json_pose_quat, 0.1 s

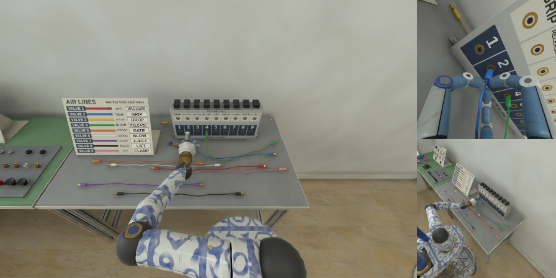R 646 257 912, 98 0 -22, 11 -87 49, 13, tips 0 -14 132, 13 7 132, -13 7 133. Base. Head 0 48. Camera 19 151 1595, 67 0 -74, 0 -100 0
{"arm": {"position": [0.646, 0.257, 0.912], "rotation": [0.161, 0.753, 0.202, 0.605], "gripper": 0.013, "thumb": [0.000, -0.014, 0.132], "index": [0.013, 0.007, 0.132], "middle": [-0.013, 0.007, 0.133]}, "base": [0.000, 0.000, 0.000], "head": [-0.001, 0.837]}

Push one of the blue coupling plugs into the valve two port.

{"arm": {"gripper": 0.006, "thumb": [0.000, -0.010, 0.133], "index": [0.009, 0.005, 0.133], "middle": [-0.009, 0.005, 0.133]}, "base": [0.000, 0.000, -0.001], "head": [-0.002, 0.837]}
